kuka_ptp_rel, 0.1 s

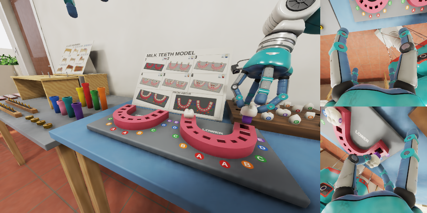R joints 50 81 -38 120 112 -85 -172, 357 -285 899, -15 37 -92, -75 -65 -14, 22, tips 0 -17 123, 85 0 117, 0 19 122, -79 0 120. L joints 118 48 -73 98 -59 98 -11, 391 90 1091, 0 0 -100, 0 -100 0, 126, tips 0 73 123, 73 0 123, 0 -73 123, -73 0 123. Torso joints 349. Base. Head -13 19. Camera 169 -21 981, 92 -21 -33, -22 -97 0

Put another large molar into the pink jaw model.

R: PTP_REL {A1 -0.92, A2 -0.51, A3 0.73, A4 -0.24, A5 -0.63, A6 -0.33, A7 -0.24}
R: GRIP(6.8)
L: PTP_REL {A1 0.20, A2 -0.04, A3 0.08, A4 -0.26, A5 0.12, A6 0.22, A7 -0.08}
SET_torso({t1 -1.8})
